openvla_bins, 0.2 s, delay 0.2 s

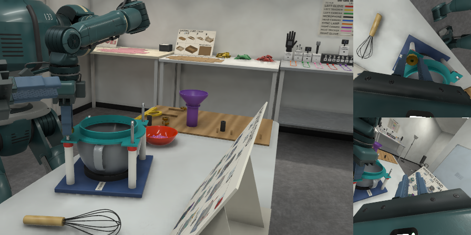R -222 -53 589, 79 -14 60, 47 -49 -73, 20. L -266 24 814, -4 96 29, -21 -29 93, 29. Base. Camera 439, 4 -96 -29

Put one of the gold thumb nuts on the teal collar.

128 128 128 128 128 128 46 128 131 129 128 128 128 0 128 128 128
